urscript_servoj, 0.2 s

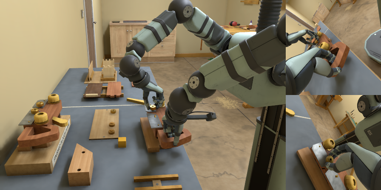R joints 128 -13 7 80 -37 -83 -142, 434 -82 967, 0 0 -100, -98 -19 0, 19, tips 13 23 104, 20 55 105, 5 55 105, -9 34 54. L joints 131 34 29 114 9 -30 -101, 419 118 936, 0 1 -100, 9 100 1, 18, tips 13 -24 104, 20 -57 105, 6 -53 105, -8 -36 47. Torso joints 726. Base. Camera 675 746 1357, -22 -90 -37, -97 24 0
servoj([2.2411, -0.2285, 0.1204, 1.3909, -0.6395, -1.4500, -2.4793]) # right
rq_move(195) # right
set_thumb([0.013, 0.023, 0.104]) # right
set_index([0.020, 0.055, 0.105]) # right
set_middle([0.005, 0.055, 0.105]) # right
set_ring([-0.009, 0.034, 0.054]) # right
servoj([2.2922, 0.6005, 0.5103, 1.9904, 0.1523, -0.5206, -1.7621]) # left
rq_move(197) # left
set_thumb([0.013, -0.024, 0.104]) # left
set_index([0.020, -0.057, 0.105]) # left
set_middle([0.006, -0.053, 0.105]) # left
set_ring([-0.008, -0.036, 0.047]) # left
set_torso([0.726])
set_base([0.000, 0.000, 0.0000])

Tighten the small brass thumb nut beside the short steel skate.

servoj([2.2460, -0.0299, 0.2333, 1.4787, -0.5068, -1.3208, -2.2052]) # right
rq_move(245) # right
set_thumb([0.014, 0.038, 0.100]) # right
set_index([0.019, 0.047, 0.103]) # right
set_middle([0.005, 0.047, 0.102]) # right
set_ring([-0.009, 0.034, 0.052]) # right
servoj([2.2921, 0.5985, 0.5115, 1.9906, 0.1524, -0.5213, -1.7623]) # left
rq_move(245) # left
set_thumb([0.012, -0.046, 0.096]) # left
set_index([0.019, -0.046, 0.102]) # left
set_middle([0.005, -0.043, 0.101]) # left
set_base([0.000, 0.000, -0.0002])
